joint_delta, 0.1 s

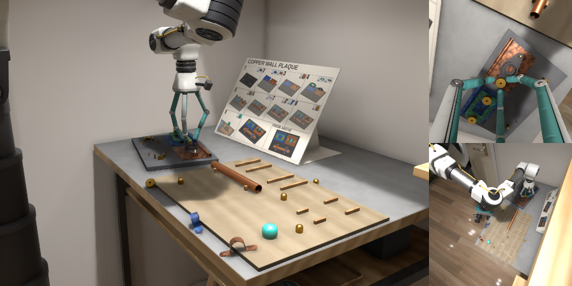R joints 66 25 -93 95 67 -80 -85, 550 -37 51, 0 0 -100, -92 39 0, 31, tips 0 -22 199, 19 11 199, -19 10 200. Torso joints 479. Base. Camera -274 -927 406, 69 66 -29, 69 -73 -1

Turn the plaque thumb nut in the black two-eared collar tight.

R530500460503522529137495t500505500i496498500m505498500 B500500500
